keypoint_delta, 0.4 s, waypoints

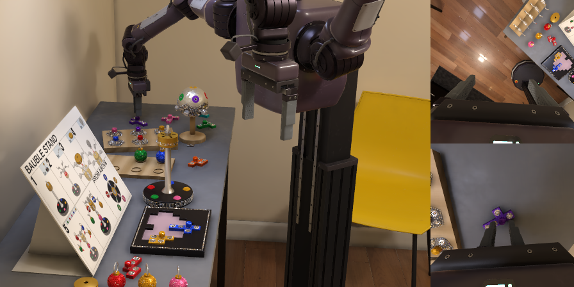R -259 856 2433, 1 100 0, -27 0 96, 26. L 102 442 1213, 0 100 0, -52 0 86, 110. Base. Camera 899, 1 37 93, 100 -2 0

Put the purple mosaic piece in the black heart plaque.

R499516499 L500500500 B500500500
